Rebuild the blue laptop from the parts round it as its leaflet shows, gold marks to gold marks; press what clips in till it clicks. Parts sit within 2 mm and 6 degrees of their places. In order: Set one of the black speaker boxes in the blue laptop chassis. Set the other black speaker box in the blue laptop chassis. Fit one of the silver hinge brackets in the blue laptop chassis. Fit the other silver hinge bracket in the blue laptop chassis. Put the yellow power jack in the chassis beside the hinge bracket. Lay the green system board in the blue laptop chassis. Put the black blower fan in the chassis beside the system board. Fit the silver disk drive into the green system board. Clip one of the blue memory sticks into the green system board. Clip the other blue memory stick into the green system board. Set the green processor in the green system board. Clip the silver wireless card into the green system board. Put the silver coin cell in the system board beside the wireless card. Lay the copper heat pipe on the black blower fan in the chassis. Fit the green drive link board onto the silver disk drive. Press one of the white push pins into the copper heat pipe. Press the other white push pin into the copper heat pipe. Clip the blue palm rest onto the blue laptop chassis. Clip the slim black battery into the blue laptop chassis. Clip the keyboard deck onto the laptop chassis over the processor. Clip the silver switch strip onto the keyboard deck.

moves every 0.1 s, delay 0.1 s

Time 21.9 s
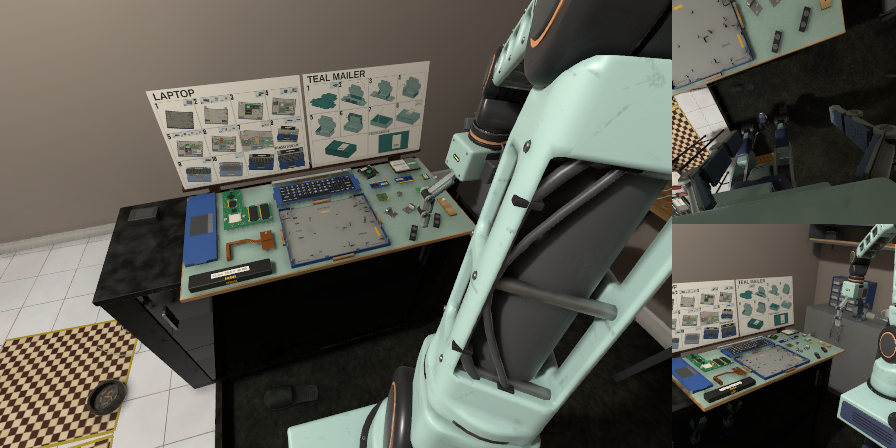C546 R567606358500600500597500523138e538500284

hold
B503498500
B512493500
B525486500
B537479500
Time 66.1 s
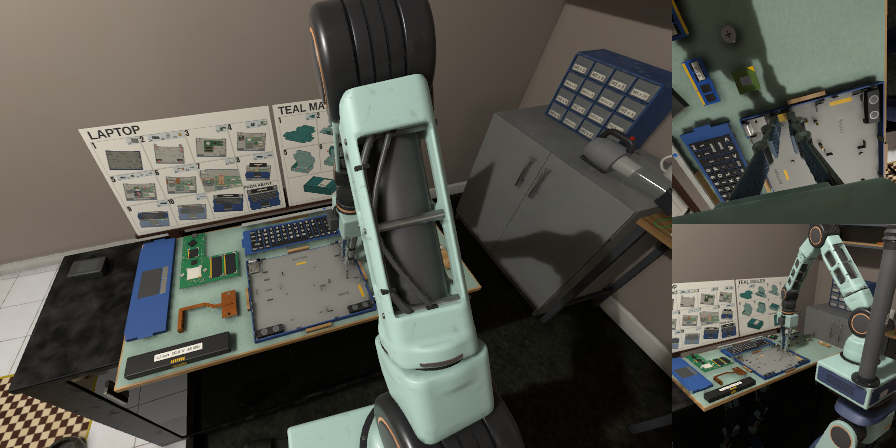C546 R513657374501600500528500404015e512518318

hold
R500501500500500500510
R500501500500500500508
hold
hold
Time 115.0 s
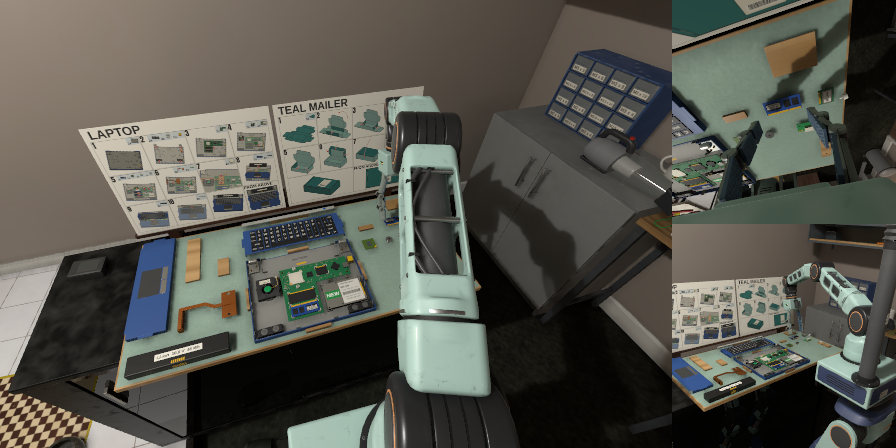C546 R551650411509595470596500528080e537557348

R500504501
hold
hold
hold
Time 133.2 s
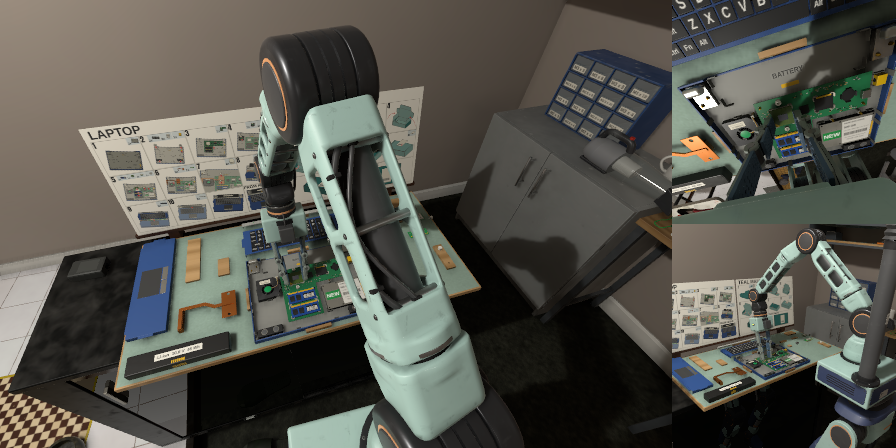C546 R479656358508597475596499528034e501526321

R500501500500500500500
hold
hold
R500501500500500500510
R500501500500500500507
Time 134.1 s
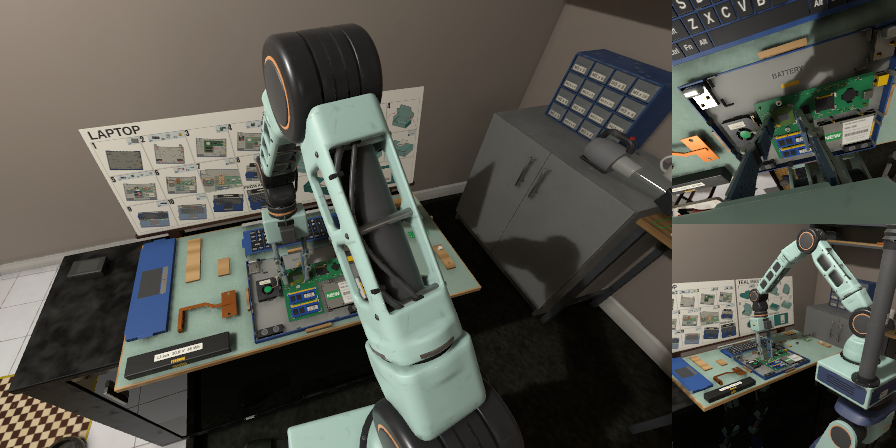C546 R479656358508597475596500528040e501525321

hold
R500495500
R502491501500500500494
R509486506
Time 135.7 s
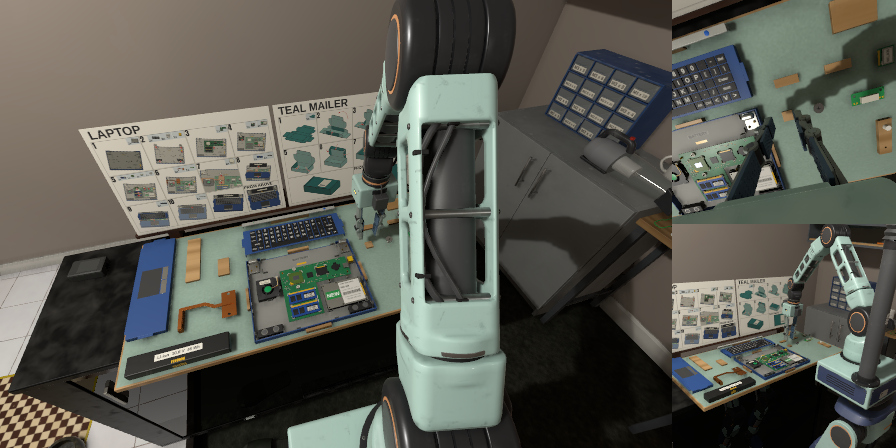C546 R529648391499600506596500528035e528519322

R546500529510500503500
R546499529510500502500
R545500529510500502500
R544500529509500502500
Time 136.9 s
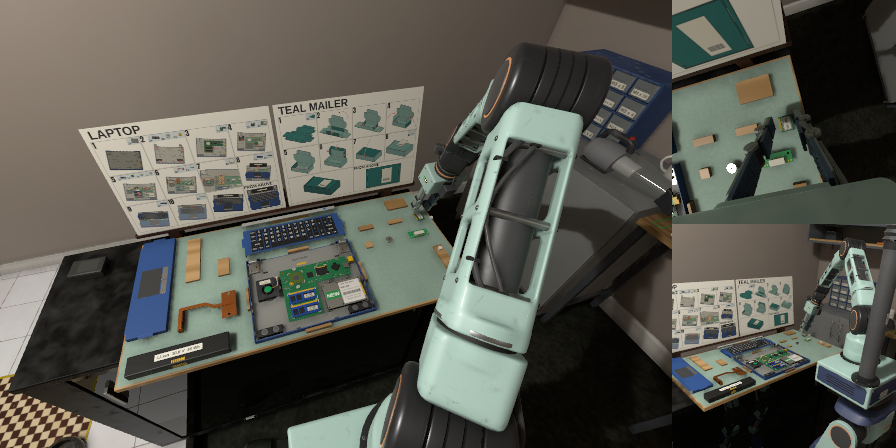C546 R570651416491595529596500529035e559531329

hold
hold
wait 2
R500504500
R499508500
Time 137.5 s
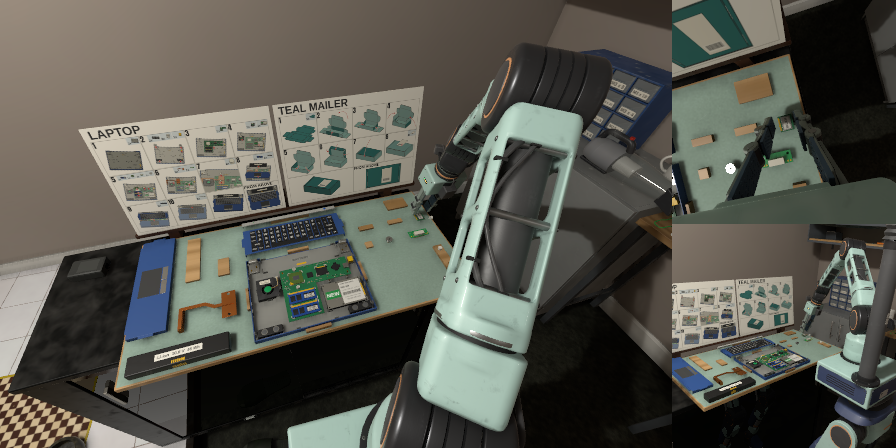C546 R570652416491595530596500528035e559531329

R499510500
R500509500
R500507500
R500504500
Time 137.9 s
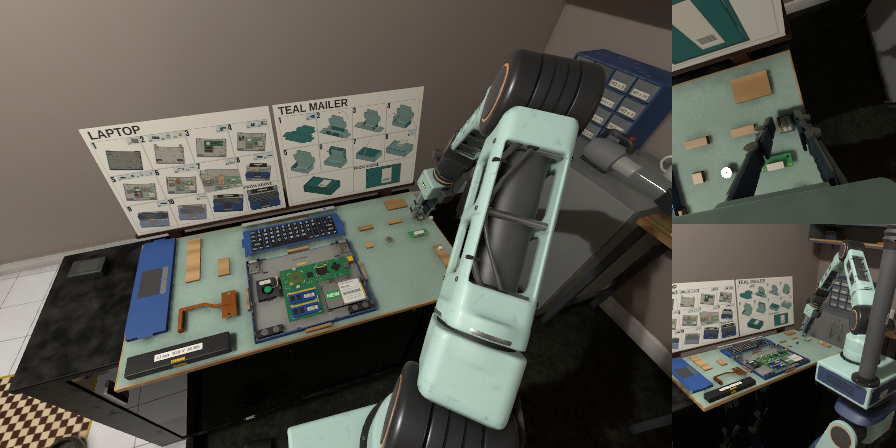C546 R570656416491595529596500529035e559533330

R500502500
hold
hold
hold
R500500500500500499484
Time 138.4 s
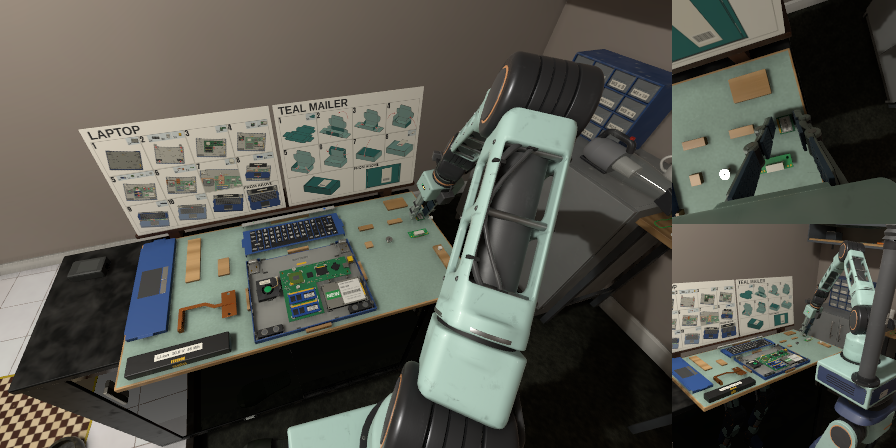C546 R570657416491595529596500529035e560534330

hold
R500500500500500500500
hold
hold
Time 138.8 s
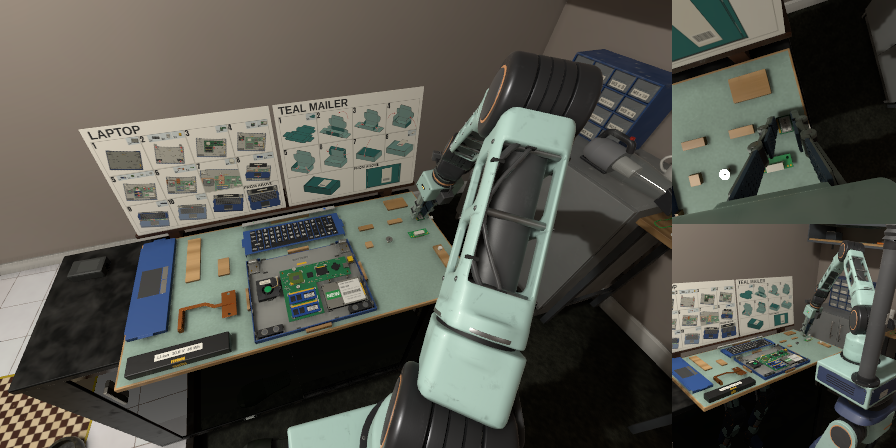C546 R570657416492595529596499528026e559534331

hold
R500498500500500500490
R500493500
R495488497500501500500
R487483491500502500500
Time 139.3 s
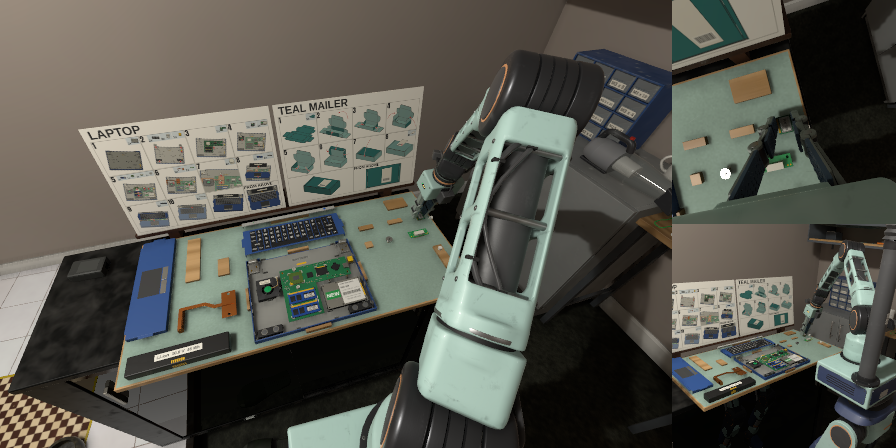C546 R570655416492595530596499528025e559533330

R476483484500507500500
R466487477500516500500
R458494472499523500500
R457498471499528500500
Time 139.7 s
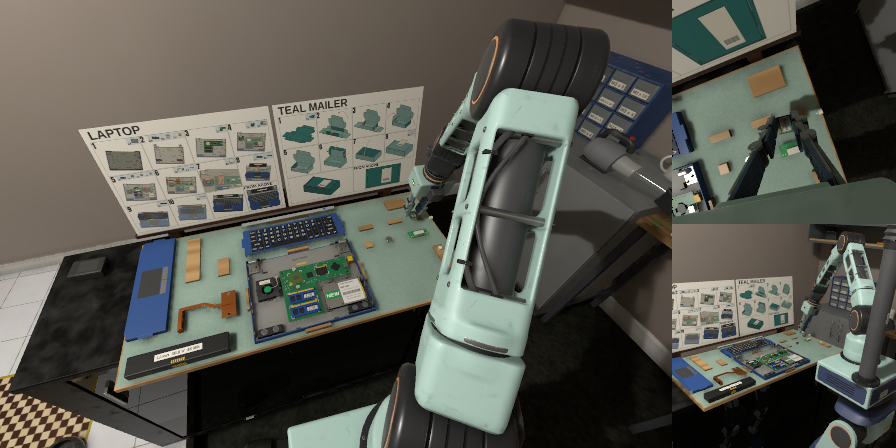C546 R560649410495595531599500516025e549523325

R458500471499530500500
R459500471499530500500
R459500472500530500500e437496484
R458501472500531500500e439500482
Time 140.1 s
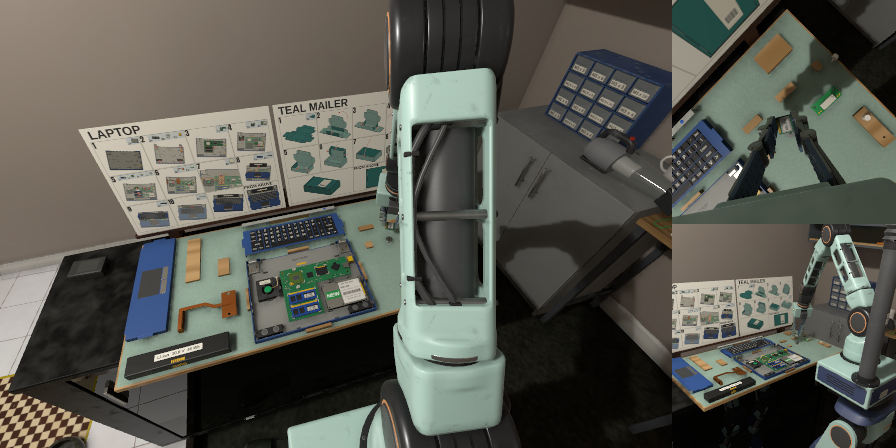C546 R542648397508595530596500473025e524517319

R457501471499531500500e438504479
R457500471499531499500e440508477
R456500471500531499500e444511474
R457501470500530500500e449513474
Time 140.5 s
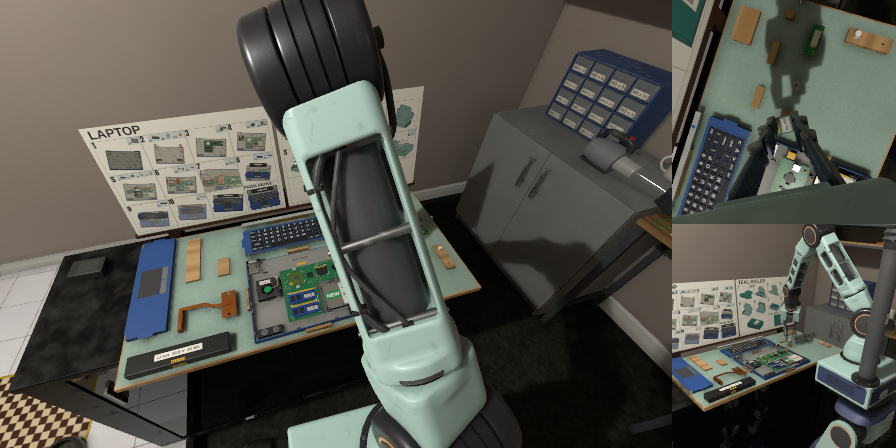C546 R524648384521595523574500433025e498518310

R458501471500528500500e457514475
R458501472500526500500
R463503475500520500500
R469506480500512501500
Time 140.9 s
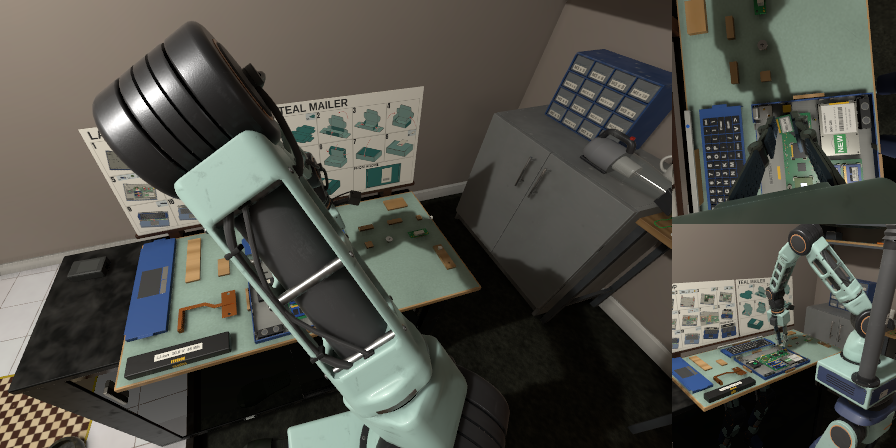C546 R506648372529595513539500408025e479523298

R479508486500506501500
R489509492
R495508496
R499505499
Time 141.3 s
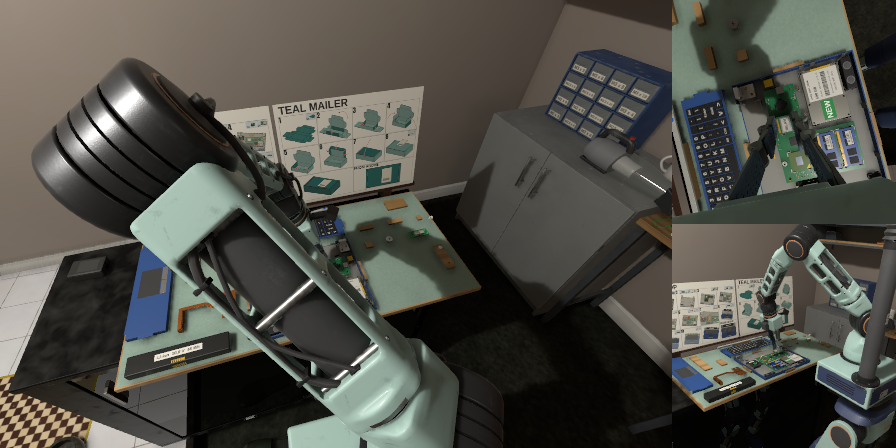C546 R496651365530595509528501404025e472526293

R500503501
hold
hold
hold
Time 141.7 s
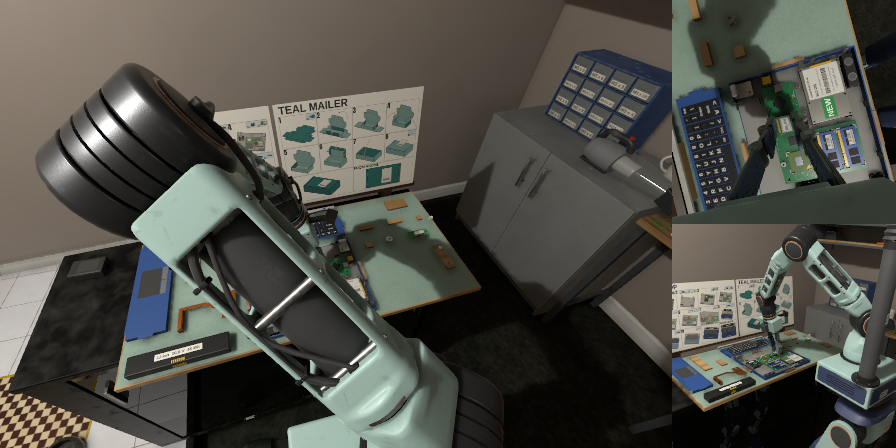C546 R496653365530595509528500404025e472527294

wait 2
R500502499497500496500
R500503499494499492500
R499504500494499491500
R499504501496500493500
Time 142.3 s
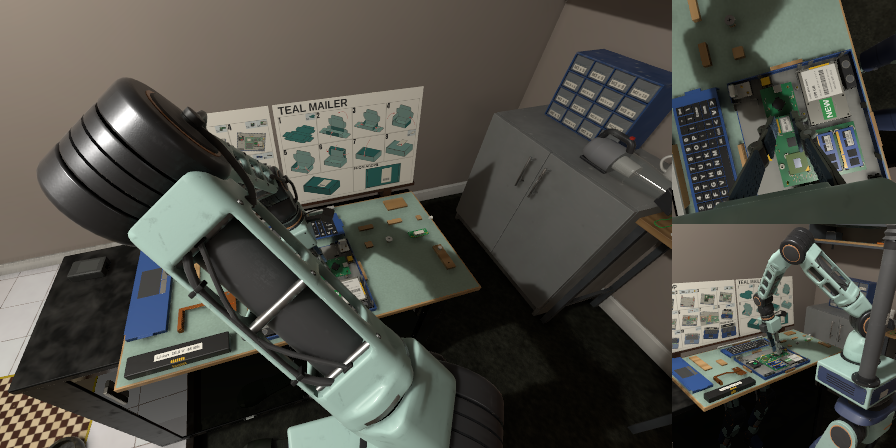C546 R496654365536593505529495404025e469530295

R499503501498500496500
hold
hold
hold
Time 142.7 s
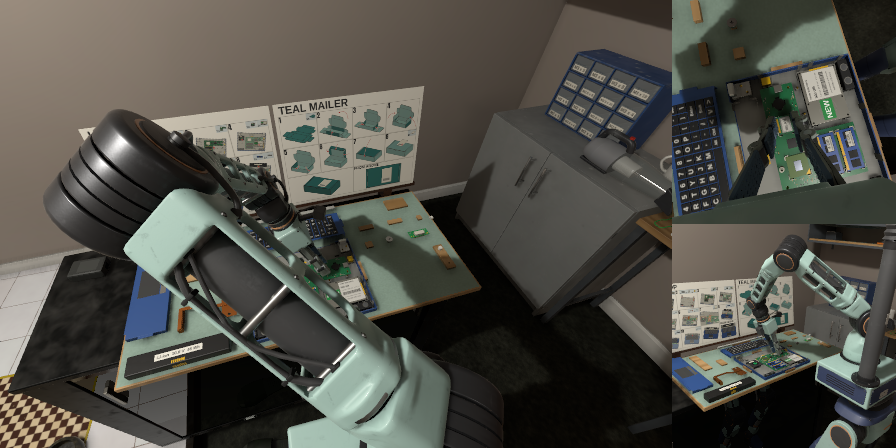C546 R495655365542591502528489405025e466535296

R499500500
R498501501
R499501500502500503500
R501501500504500507500
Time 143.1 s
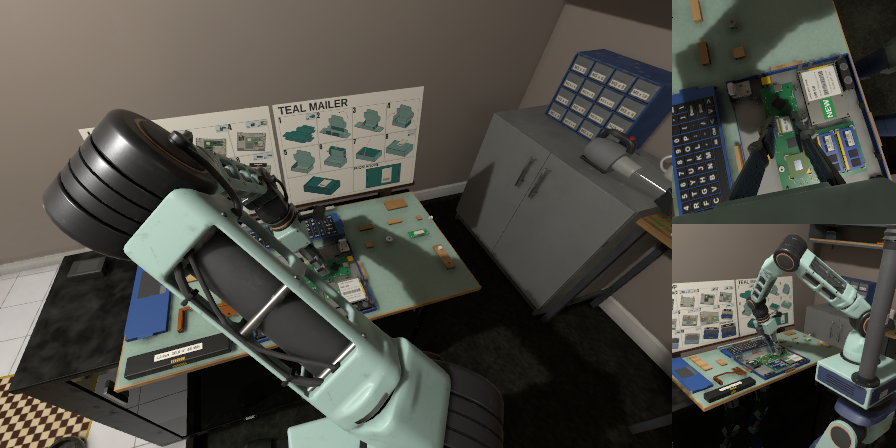C546 R495655365542591502528489405025e465535296

R502501499505500509500
R503502499505500508500
hold
R501501499501500501500
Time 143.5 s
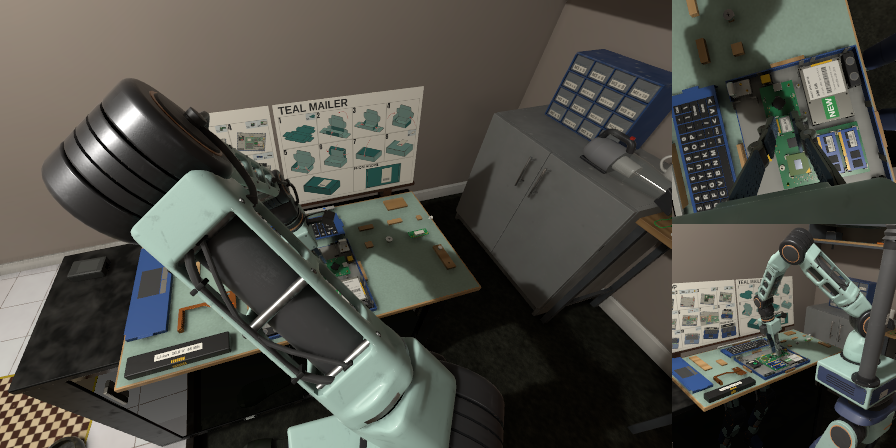C546 R496655365531595508529499404025e471529295

R500503499
R500505499
R500507500499500500500
R500509500
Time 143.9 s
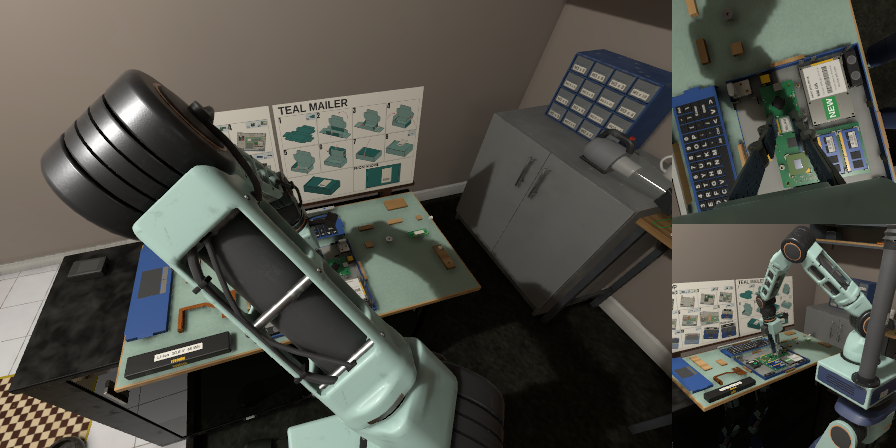C546 R496655365530595510529501404025e471528295

hold
hold
hold
R501505499
R501501499500500500510
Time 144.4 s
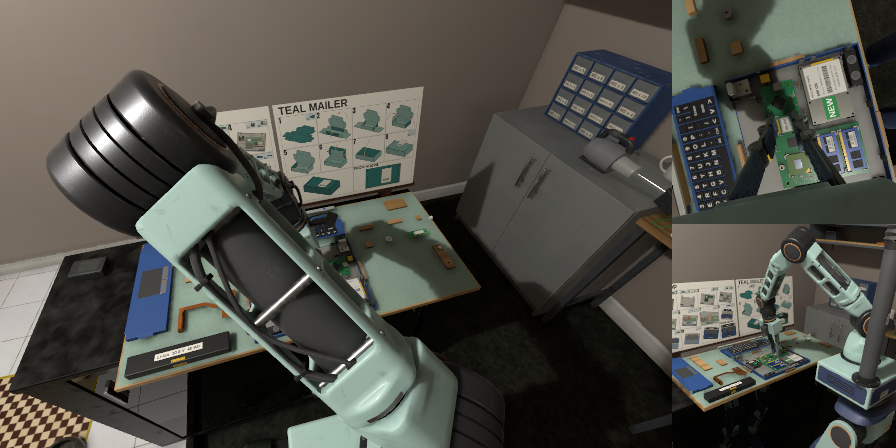C546 R496656365530595509529500404025e471528296

R501501499500500500508
R500501500
hold
hold
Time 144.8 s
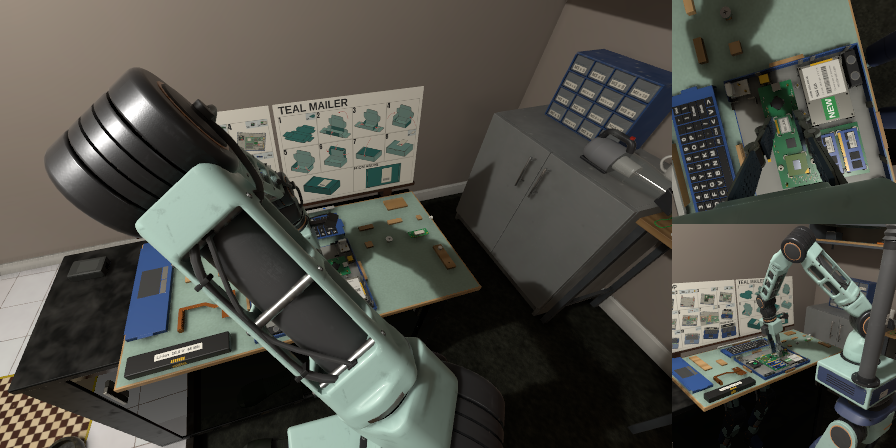C546 R496656365530595509529500404033e472528295

hold
R500496500
R502491501
R510486506
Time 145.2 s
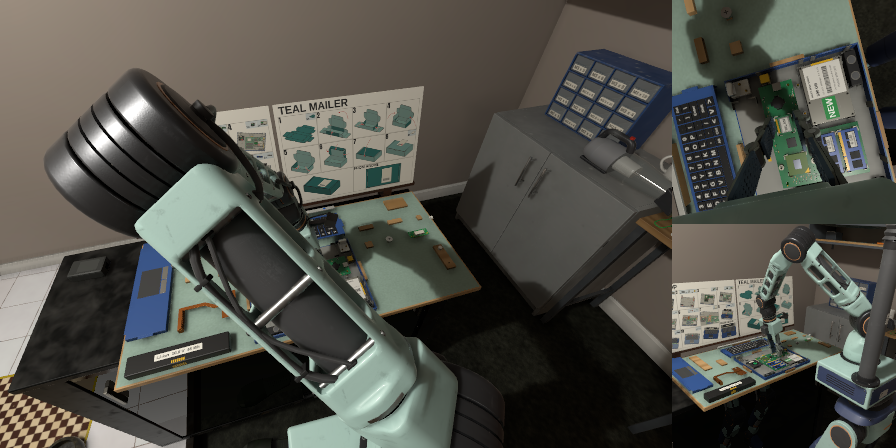C546 R496655365530595509529500404033e472528295

R520485512499500502500
R530490518498500505500
R538495522498501507500
R541499524498501508500
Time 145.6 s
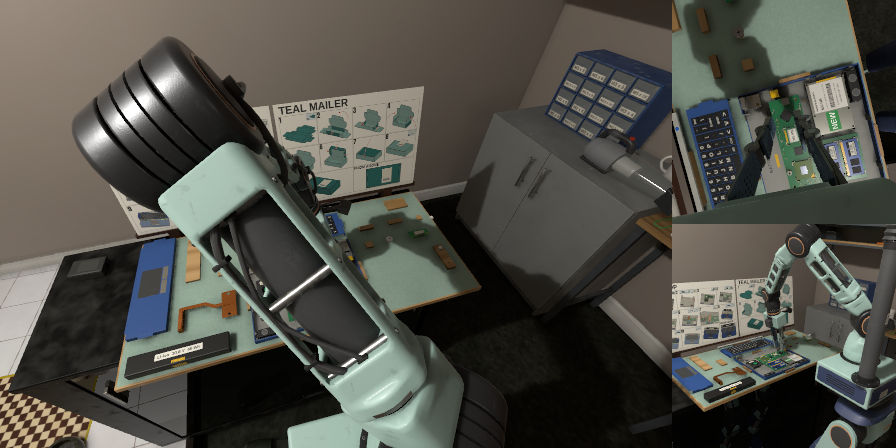C546 R504650370527596508529499404033e479524299

R542500524498500509500
R541500524497500509500
R541500524497500509500
R541500524498500509500
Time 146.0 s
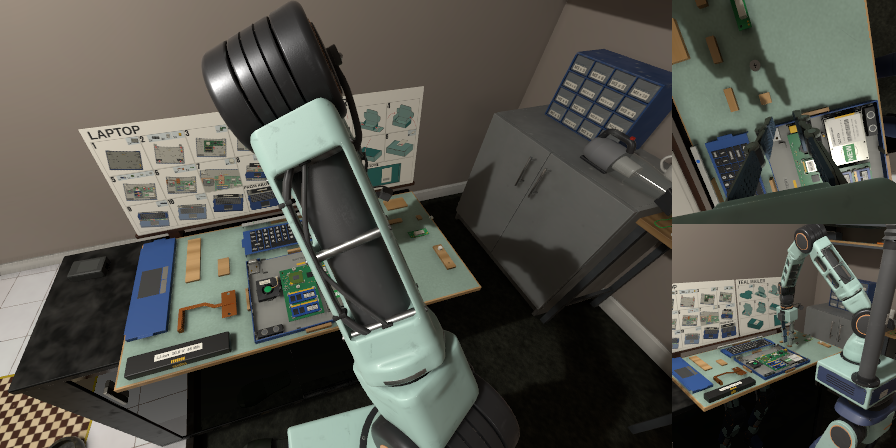C546 R522649380514599503528499404033e495522314

R540500523498500509500
R535501520499500507500
R527503515499500504500
R517505509
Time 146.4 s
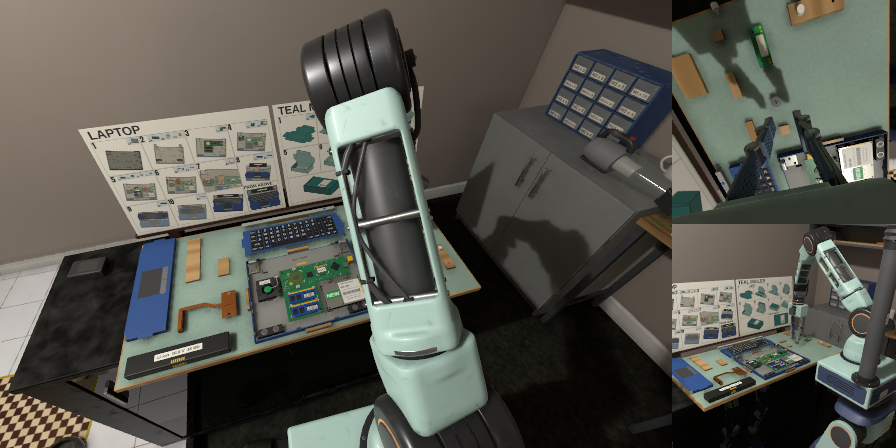C546 R538650390502600500529499404033e511525326

R509507505
R503506502
R501504501
hold
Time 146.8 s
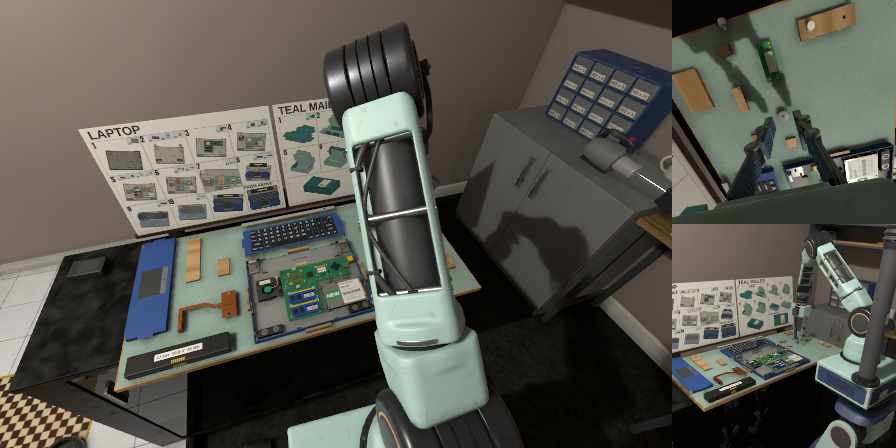C546 R544652392500600499529499404033e515528330

hold
hold
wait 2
R500504500
R500508500
